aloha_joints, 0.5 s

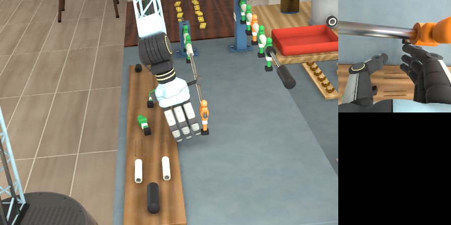R joints -24 96 -50 95 122 47 -10, 720 -176 42, 27 -5 -96, 16 -98 10, 36, tips 0 -31 175, 30 28 178, 0 29 178, -30 28 178. Torso joints 873. Camera 853 -1588 873, -11 87 -48, 99 9 -8
[-0.426, 1.682, -0.879, 1.653, 2.134, 0.815, -0.173, 0.24, 0.000, -0.031, 0.175, 0.030, 0.028, 0.178, 0.000, 0.029, 0.178, -0.030, 0.028, 0.178, 0.873]

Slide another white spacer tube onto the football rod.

[-0.428, 1.695, -0.910, 1.661, 2.112, 0.851, -0.269, 0.24, 0.000, -0.031, 0.175, 0.030, 0.028, 0.178, 0.000, 0.029, 0.178, -0.030, 0.027, 0.178, 0.873]
